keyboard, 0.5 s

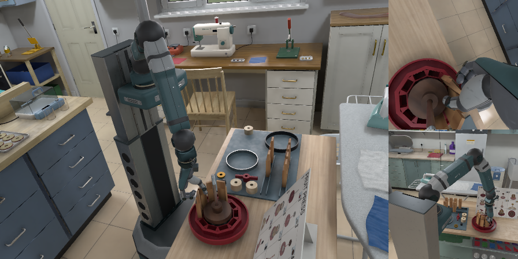R -75 763 783, 60 80 1, -80 60 -3, 17, tips 15 37 124, 22 67 91, 4 71 98. Base. Camera 1699, -7 53 85, 99 14 0

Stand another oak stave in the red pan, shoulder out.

> d31 r39 w27 e2
